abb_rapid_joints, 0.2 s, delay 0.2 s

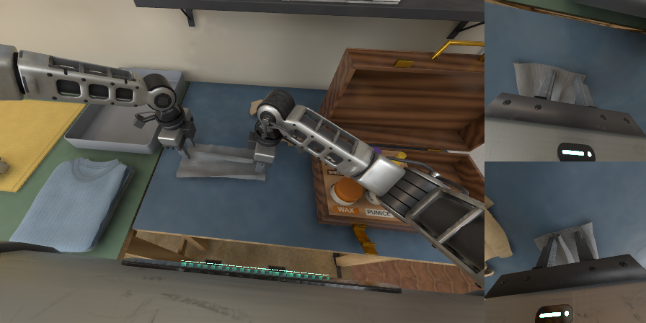R joints 43 15 -61 94 -134 99 158, 404 -21 15, 1 7 -100, -100 9 0, 36. L joints 89 43 -119 98 87 -57 -40, 431 201 14, 0 -7 -100, 100 -8 0, 36. Torso joints 427. Base. Head 5 58. Camera 107 6 486, 53 5 -85, 9 -100 0
T_ROB_R: MoveAbsJ [43.2,14.7,-61.3,93.9,-133.7,98.6,157.6], vmax, fine, tool0;
T_ROB_R: g_MoveTo 35.5;
T_ROB_L: MoveAbsJ [88.6,43.1,-119.1,98.0,87.2,-57.3,-39.7], vmax, fine, tool0;
T_ROB_L: g_MoveTo 36.1;
Set_torso [427.2];
Set_base [0.0,0.0,0.0];
Set_head [5.0,57.9];

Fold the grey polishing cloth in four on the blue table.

T_ROB_R: MoveAbsJ [43.3,14.4,-61.3,92.2,-133.3,98.1,156.7], vmax, fine, tool0;
T_ROB_R: g_MoveTo 36.0;
T_ROB_L: MoveAbsJ [88.2,42.6,-119.0,96.9,87.4,-57.3,-40.3], vmax, fine, tool0;
T_ROB_L: g_MoveTo 36.2;
